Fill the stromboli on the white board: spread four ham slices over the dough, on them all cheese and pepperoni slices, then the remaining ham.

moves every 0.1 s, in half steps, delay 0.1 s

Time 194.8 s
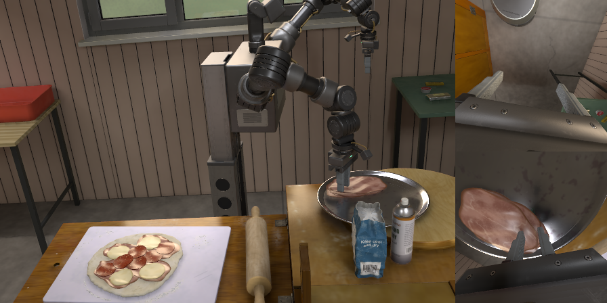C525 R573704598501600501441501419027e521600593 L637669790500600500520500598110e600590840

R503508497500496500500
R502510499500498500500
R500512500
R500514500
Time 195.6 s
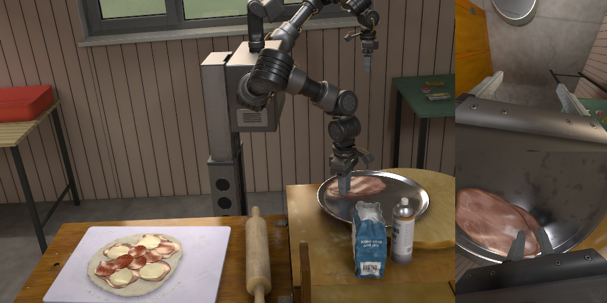C525 R574707598501600501444501417026e522602592 L637669790500600500520500598110e600590840

hold
hold
hold
hold
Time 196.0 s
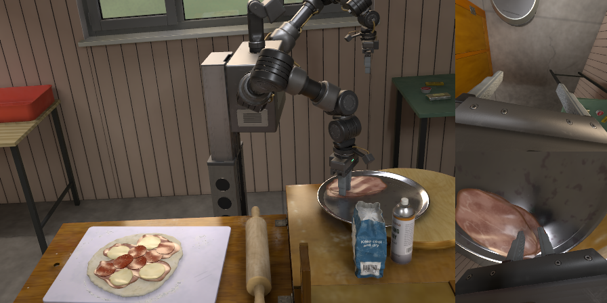C525 R574707597501600501444501417027e522602592 L637669790500600500520500598110e600590840

R500502500
R501504502
R505504507
R507504512500500500473
R507504510
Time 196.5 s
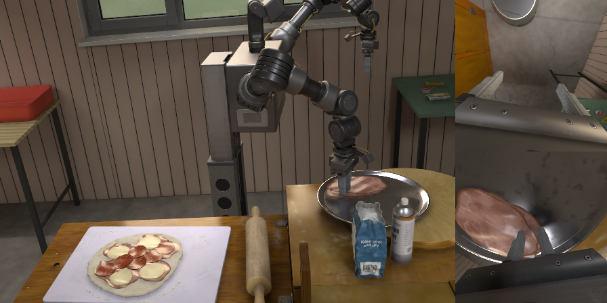C525 R574707598501600501444501417026e523602592 L637669790500600500520500598110e600590840

hold
hold
R499502498
R499494498
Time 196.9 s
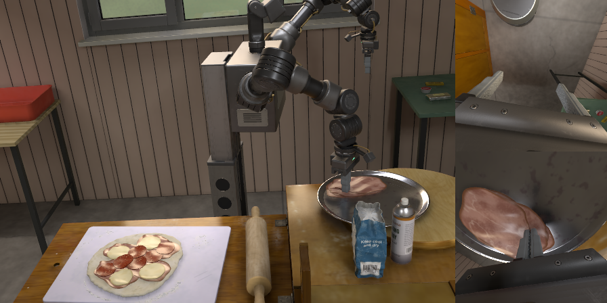C525 R575707599501600501444501417001e524602592 L637669790500600500520500598110e600590840

R500482500
R504462505
R507448510
R507456510
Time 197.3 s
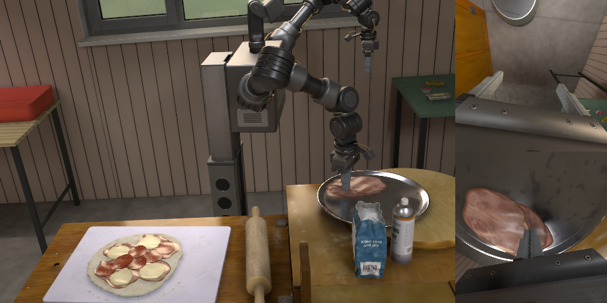C525 R575704599501600501444501417001e523600593 L637669790500600500520500598110e600590840

hold
hold
hold
hold
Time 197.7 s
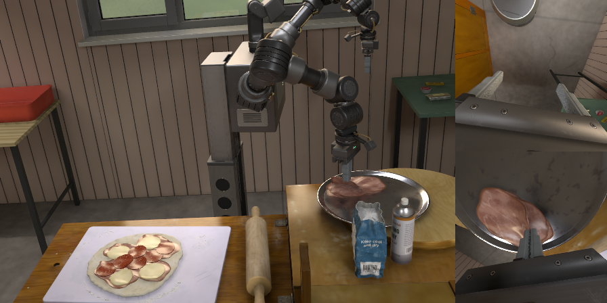C525 R576699601501600501444501417001e522596595 L637669790500600500520500598110e600590840

hold
hold
R497480499
R494458496
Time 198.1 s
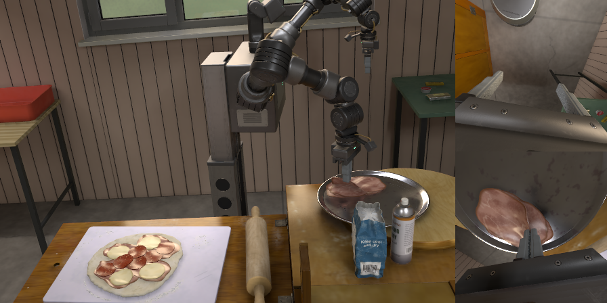C525 R576699601501600501444501417001e522596595 L637669790500600500520500598110e600590840

R491418493498500501500
R481388491499500503500
R466368482
R445372469
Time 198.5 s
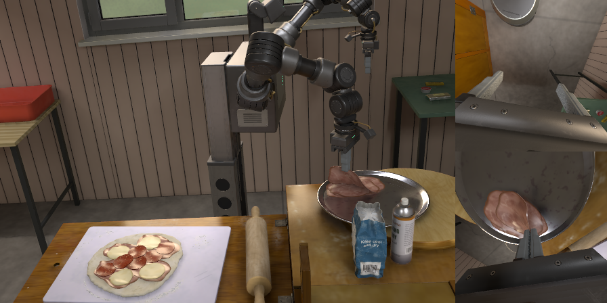C525 R575685599501600500444501417001e516590599 L637669790500600500520500598110e600590840

R414402445499506503500
R383438424499514503500
R360482412501528502500
R349508410500542500500
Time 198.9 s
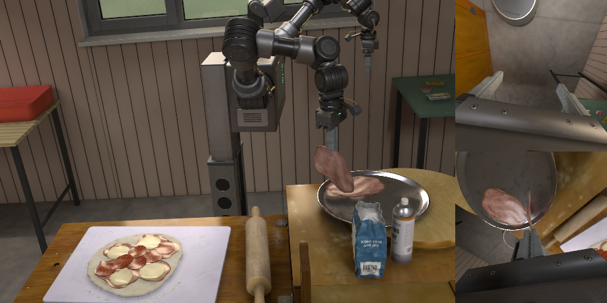C525 R560666590500600500441500419001e499583606 L637669790500600500520500598110e600590840

R347524417499554503500e402518515
R348528428499564503500e413508526
R355526440499570503500
R359526449499572503500
